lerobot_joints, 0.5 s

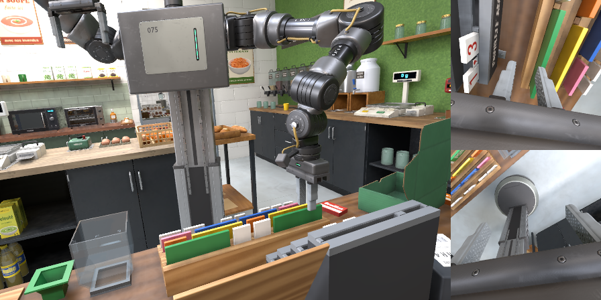R joints 138 35 -91 138 -76 45 -161, 332 -198 599, 0 0 -100, 0 -100 0, 110. L joints 79 48 -120 103 -54 -15 74, 431 358 145, 0 0 -100, -93 -38 0, 30. Torso joints 931. Base. Camera 1046 184 447, -97 -4 -23, -2 100 -8
{"right_j1.pos": 137.7, "right_j2.pos": 34.7, "right_j3.pos": -90.7, "right_j4.pos": 137.6, "right_j5.pos": -75.8, "right_j6.pos": 45.5, "right_j7.pos": -161.3, "right_grip.pos": 100, "left_j1.pos": 78.9, "left_j2.pos": 47.9, "left_j3.pos": -119.6, "left_j4.pos": 103.0, "left_j5.pos": -53.9, "left_j6.pos": -15.4, "left_j7.pos": 74.3, "left_grip.pos": 27, "t1.pos": 930.6, "forward.pos": 0.0, "left.pos": 0.0, "turn_left.pos": 0.0}

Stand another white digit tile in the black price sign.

{"right_j1.pos": 137.6, "right_j2.pos": 34.7, "right_j3.pos": -90.7, "right_j4.pos": 137.6, "right_j5.pos": -75.8, "right_j6.pos": 45.4, "right_j7.pos": -161.3, "right_grip.pos": 100, "left_j1.pos": 70.2, "left_j2.pos": 49.2, "left_j3.pos": -122.0, "left_j4.pos": 120.6, "left_j5.pos": -52.4, "left_j6.pos": -33.6, "left_j7.pos": 85.6, "left_grip.pos": 27, "t1.pos": 930.6, "forward.pos": 0.1, "left.pos": 0.0, "turn_left.pos": 0.0}
